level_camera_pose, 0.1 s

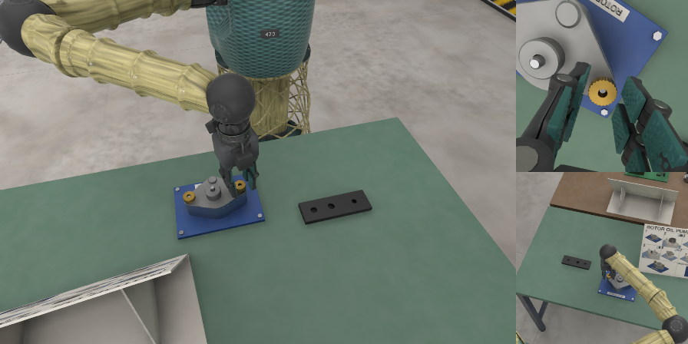R -55 571 436, 0 100 -1, 89 1 45, 34. Camera 664, -2 78 63, 100 2 0
R486643359500600499589501545034

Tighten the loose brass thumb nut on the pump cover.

R486645359500600499574501567034
